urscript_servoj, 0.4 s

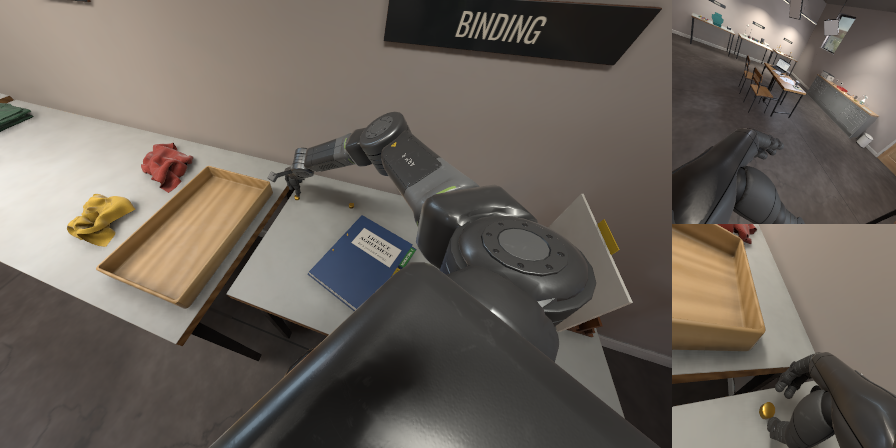R joints 78 35 -118 53 68 -28 56, 636 -347 831, 0 0 -100, 98 -19 0, 31, tips 15 24 124, 24 70 125, 6 70 125, -10 40 66, -21 39 60. L joints 52 130 -1 139 -97 100 -24, 236 467 1393, 84 28 -48, 34 -94 6, 96, tips 15 12 123, 21 -106 124, 4 -106 125, -13 -107 122, -28 -104 102. Torso joints 374. Base. Head -41 53. Camera 47 -48 1458, 45 -40 -80, -65 -76 0
servoj([1.3685, 0.6091, -2.0635, 0.9298, 1.1790, -0.4817, 0.9745]) # right
rq_move(173) # right
set_thumb([0.015, 0.024, 0.124]) # right
set_index([0.024, 0.070, 0.125]) # right
set_middle([0.006, 0.070, 0.125]) # right
set_ring([-0.010, 0.040, 0.066]) # right
set_little([-0.021, 0.039, 0.060]) # right
servoj([0.9001, 2.2620, -0.0207, 2.4318, -1.6986, 1.7407, -0.4151]) # left
rq_move(0) # left
set_thumb([0.015, 0.012, 0.123]) # left
set_index([0.021, -0.106, 0.124]) # left
set_middle([0.004, -0.106, 0.125]) # left
set_ring([-0.013, -0.107, 0.122]) # left
set_little([-0.028, -0.104, 0.102]) # left
set_torso([0.374])
set_base([0.000, 0.000, 0.0000])
set_head([-0.7137, 0.9233])

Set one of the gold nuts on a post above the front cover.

servoj([1.2929, 0.5614, -2.0447, 0.8260, 1.1950, -0.4326, 0.9438]) # right
rq_move(172) # right
set_thumb([0.015, 0.023, 0.124]) # right
set_middle([0.006, 0.069, 0.125]) # right
set_ring([-0.010, 0.041, 0.066]) # right
set_little([-0.021, 0.039, 0.059]) # right
set_base([0.000, 0.000, 0.0002])
set_head([-0.7113, 0.9231])
